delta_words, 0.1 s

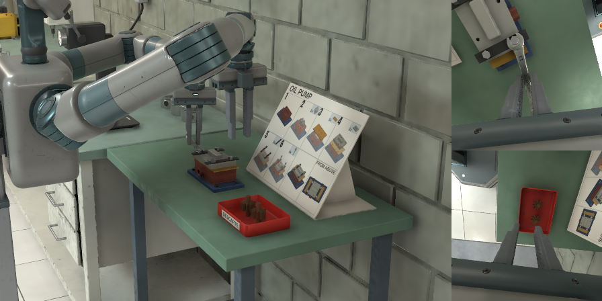R 32 512 1696, 1 100 0, 91 -1 41, 30. L -101 665 2118, -3 100 -3, -99 -4 -16, 15. Camera 756, 0 31 95, 100 0 0

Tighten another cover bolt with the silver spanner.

R right 1 down 1 away 1 tipaway 0 L right 24 away 4 cw 13 tipright 2 close 15
